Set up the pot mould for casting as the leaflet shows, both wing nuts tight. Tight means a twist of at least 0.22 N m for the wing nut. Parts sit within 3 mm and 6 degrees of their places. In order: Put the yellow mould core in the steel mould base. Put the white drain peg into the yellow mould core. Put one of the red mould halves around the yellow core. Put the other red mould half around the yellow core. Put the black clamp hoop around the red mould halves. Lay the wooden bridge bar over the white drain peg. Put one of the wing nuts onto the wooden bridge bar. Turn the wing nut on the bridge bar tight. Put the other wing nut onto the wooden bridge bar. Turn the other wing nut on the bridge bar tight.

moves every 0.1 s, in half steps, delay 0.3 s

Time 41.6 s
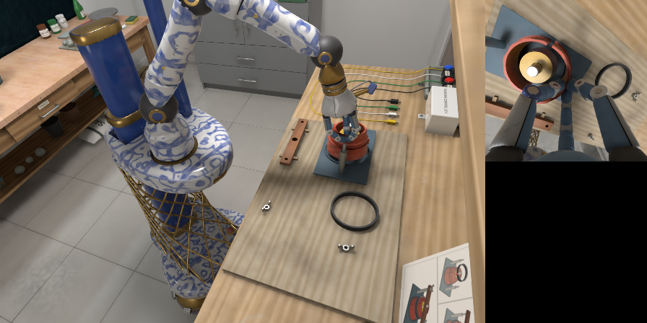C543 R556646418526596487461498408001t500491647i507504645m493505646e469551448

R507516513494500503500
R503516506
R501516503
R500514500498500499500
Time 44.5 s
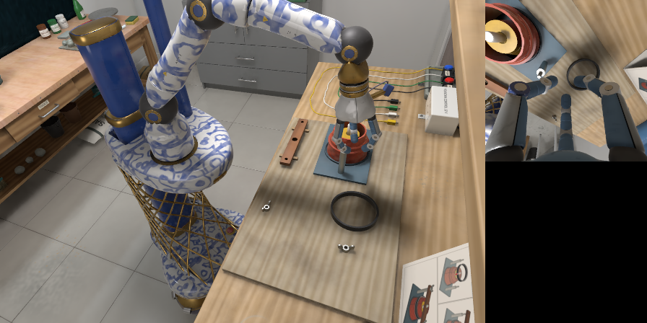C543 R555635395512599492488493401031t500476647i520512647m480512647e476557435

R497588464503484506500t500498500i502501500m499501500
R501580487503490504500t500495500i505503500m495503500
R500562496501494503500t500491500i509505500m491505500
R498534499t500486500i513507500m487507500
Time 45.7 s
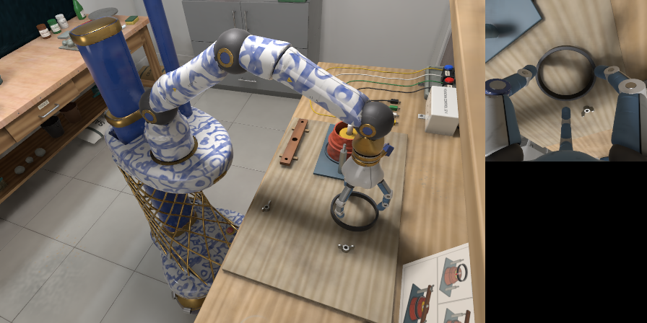C543 R553662375501600500512499401105t500439647i552530647m448530647e488575418

Rm498501500
Rt500499500
Rt500501500
R500508500t500506500i496497500m504497500
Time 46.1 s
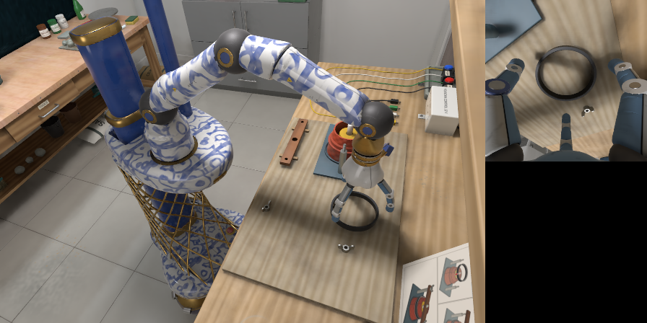C543 R553662375501600500512499401138t500423647i567539647m433539646e488575418

R500524500t500506501i494497502m506497502
R500536500t500501500i499499500m501499500
R500540500t500499500i498499500m501499500
R499532502t500503501i493496501m507496501
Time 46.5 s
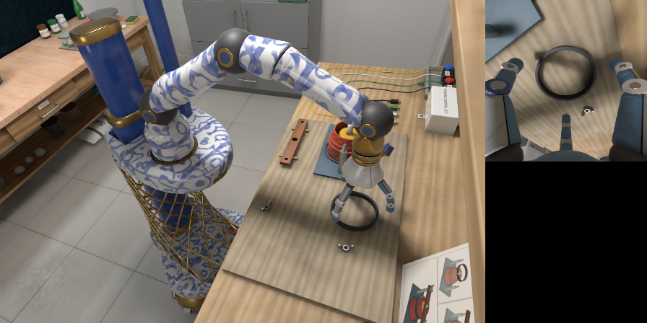C543 R553662375501600499512499401138t500423647i567539647m433539647e488575418

R500516500t500503499i498499499m502499499
Rt500508499i495497499m505497499
Rt500510499i498499499m502499499
Ri496498500m504498500
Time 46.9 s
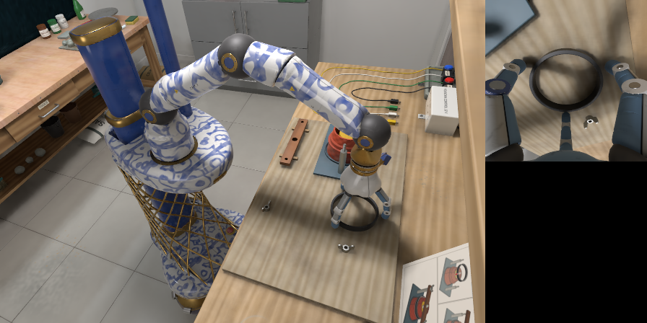C543 R553670375500600500512500401129t500425647i562536647m438536647e489578418

Rt500501500i496498500m504498500
Rt500499501i493495501m507495501
Rt500505501i486492501m514491501
Rt500512502i481489501m519489501
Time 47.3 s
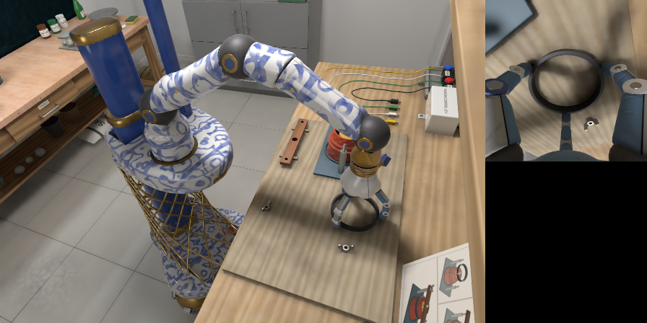C543 R553671375500600500512499401117t500435647i558534647m442534647e490578417

Rt500513501i482491501m519491501
hold
hold
R500484500
R500466500m518490501
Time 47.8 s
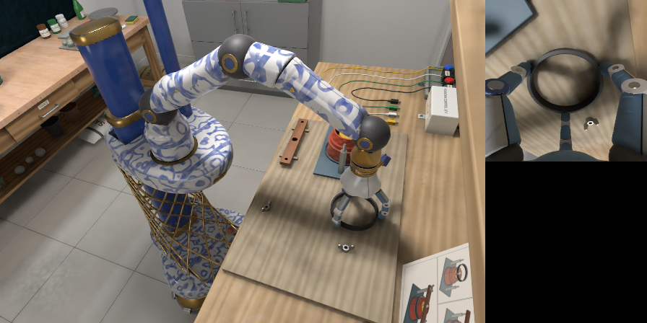C543 R553670375501600500512500401113t500434647i556531647m444531647e490578417

R499448502
R499438502
R500426504
R501422510
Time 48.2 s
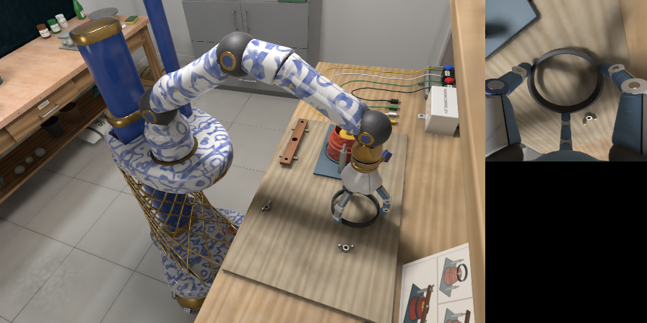C543 R553667375501600500512500401113t500434647i556531647m444532647e489577418

R503422523
R505426535500502500500
R506436550
R509448562
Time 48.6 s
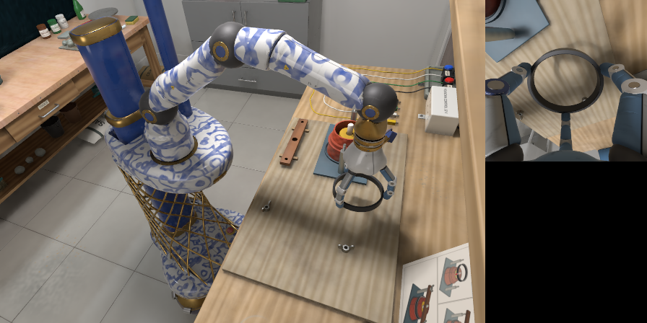C543 R554650377501600499512499401113t500434647i556531647m444532647e486572420

R511462570
R512470576
R512476580
R511482582
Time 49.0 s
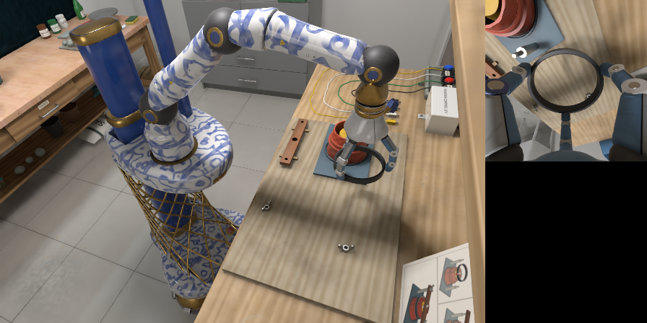C543 R555639386501600499511499401113t500434647i556531647m444532647e483566425

R511488582
R513492583
R513498583
R513504583i482490501m517489501
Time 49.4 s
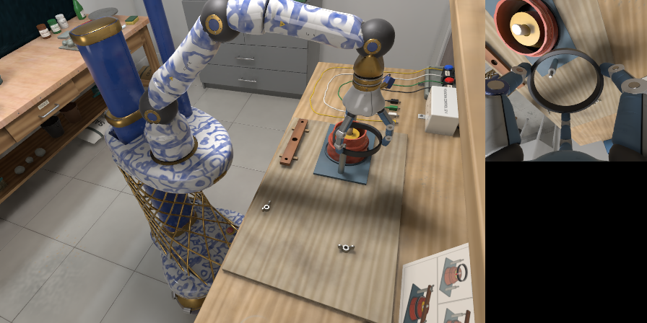C543 R558633405501600499511499401113t500434647i556531647m444531647e482563433

R512518576
R511532566
R507546545
R503550523
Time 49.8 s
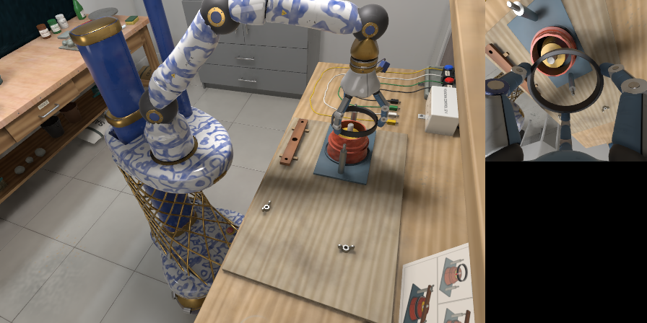C543 R561633421501600499511499401113t500434647i556531647m444531647e481561441

R501544507
R500532500
R498518499
R498504499
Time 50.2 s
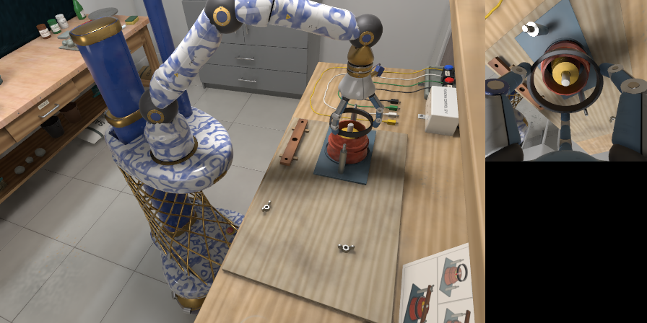C543 R562643431501600499511499401113t500434647i555531647m443531647e483563445

hold
hold
hold
Ri484490501
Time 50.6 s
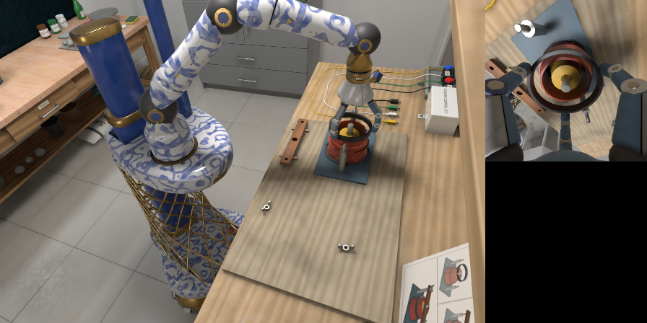C543 R562646431501600500511499401113t500434647i555531647m443531647e484563445

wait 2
R501512498
R501524498503500499500
R501528498
R500524500
R500522500e508508507
R500524500
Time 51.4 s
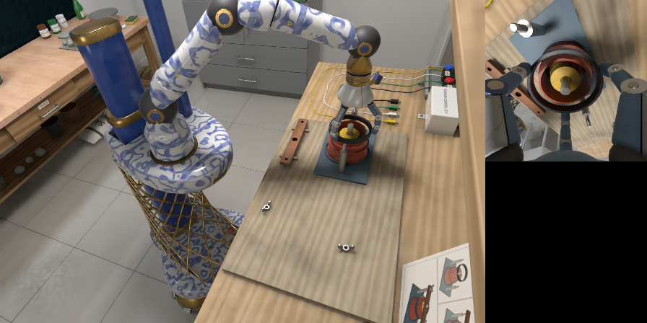C543 R562648431501600500511500401113t500434647i556531647m444531647e484564445

R500524500
R500522500
R499512502
hold
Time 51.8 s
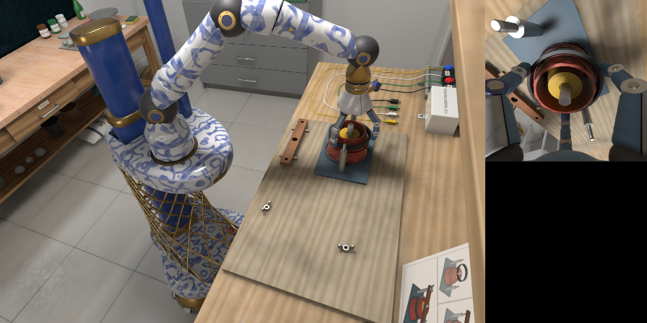C543 R562654431501600501511501401113t500434647i556531647m444531647e486566445

hold
hold
R500502500500498500500t500506501i492495501m509495501
Rt500500501i500500501m500500501
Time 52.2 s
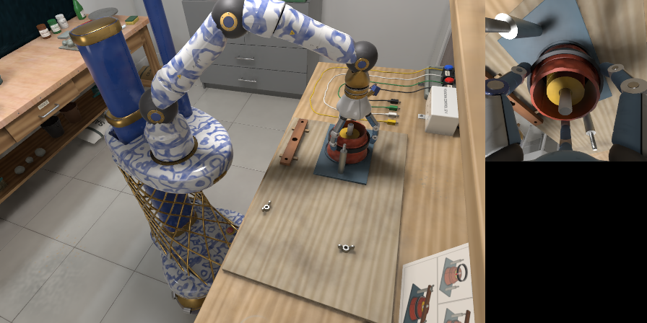C543 R562657431501600501511501401113t500434647i556531647m444531647e486566445

Rt500499500i501500500m499500500
Rt500499500i501501500m499501500
Rt500498500i501501500m499501500
Rt500498500i502501500m498501500
Rt500493500i506504500m494504500
